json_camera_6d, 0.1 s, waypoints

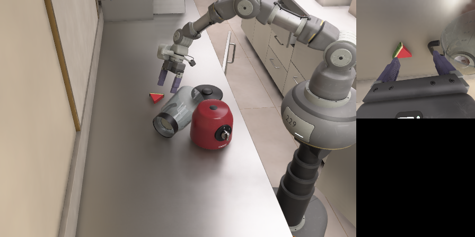R -49 -142 1497, -32 91 26, 61 41 -68, 87. Camera 918, 1 -77 -64
{"arm": {"position": [-0.049, -0.142, 1.497], "rotation": [0.724, 0.056, 0.687, 0.611, 0.409, -0.677], "gripper": 0.087}}

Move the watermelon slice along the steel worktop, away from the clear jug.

{"arm": {"position": [-0.052, -0.144, 1.497], "rotation": [0.787, 0.096, 0.610, 0.513, 0.447, -0.733], "gripper": 0.087}}
